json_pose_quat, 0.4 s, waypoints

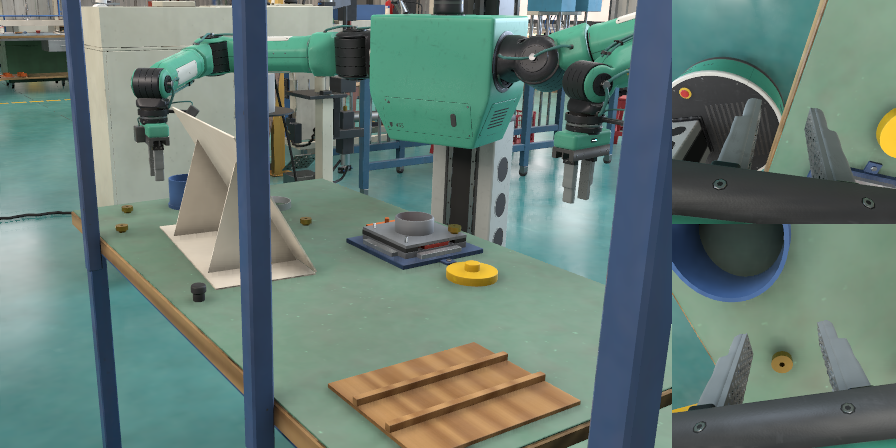R 546 -488 873, 0 0 -100, 51 86 0, 52. L 342 436 920, -1 -2 -100, 96 -29 0, 35. Base. Camera 1731 880 1262, -78 -56 -28, -58 81 1
{"right": {"position": [0.546, -0.488, 0.873], "rotation": [0.001, 0.266, 0.964, 0.002], "gripper": 0.052}, "left": {"position": [0.342, 0.436, 0.920], "rotation": [0.004, 0.803, 0.596, -0.008], "gripper": 0.035}, "base": [0.000, 0.000, 0.000]}

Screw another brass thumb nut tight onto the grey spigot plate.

{"right": {"position": [0.601, -0.537, 0.842], "rotation": [0.003, 0.191, 0.982, -0.001]}, "left": {"position": [0.341, 0.436, 0.919]}}
